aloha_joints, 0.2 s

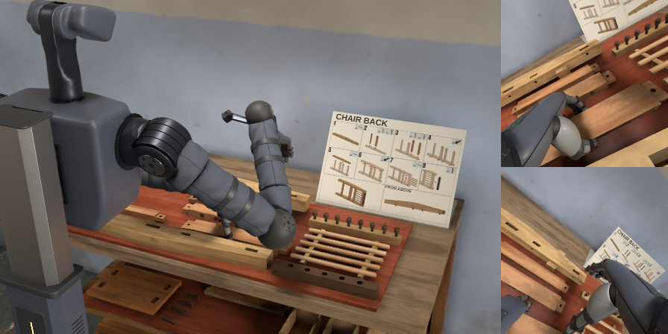R joints 24 42 -8 124 38 -99 27, 497 -296 226, 0 0 -100, 100 0 0, 96, tips 15 -12 123, 21 106 124, 4 106 125, -13 107 122, -28 104 102. L joints 48 -11 -88 79 16 -82 97, 413 -225 31, -9 -21 -97, -100 -2 10, 50, tips 15 -14 124, 24 -79 125, 6 -80 125, -10 -40 60, -20 -39 55. Torso joints 687. Base. Camera -985 -917 1000, 82 38 -43, 41 -91 -1
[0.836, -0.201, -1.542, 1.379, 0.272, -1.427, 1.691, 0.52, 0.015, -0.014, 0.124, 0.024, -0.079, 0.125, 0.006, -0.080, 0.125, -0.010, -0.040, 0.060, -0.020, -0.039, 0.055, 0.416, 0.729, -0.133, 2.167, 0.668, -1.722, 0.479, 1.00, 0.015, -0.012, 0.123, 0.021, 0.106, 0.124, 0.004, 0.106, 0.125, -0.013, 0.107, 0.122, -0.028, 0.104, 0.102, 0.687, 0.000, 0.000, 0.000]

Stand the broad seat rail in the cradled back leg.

[0.840, -0.201, -1.534, 1.387, 0.282, -1.440, 1.685, 0.37, 0.018, -0.052, 0.113, 0.022, -0.054, 0.120, 0.005, -0.062, 0.120, -0.010, -0.040, 0.058, -0.021, -0.039, 0.053, 0.416, 0.729, -0.132, 2.167, 0.669, -1.723, 0.479, 1.00, 0.015, -0.012, 0.123, 0.021, 0.106, 0.124, 0.004, 0.106, 0.125, -0.013, 0.107, 0.122, -0.028, 0.104, 0.102, 0.687, 0.000, 0.000, 0.000]
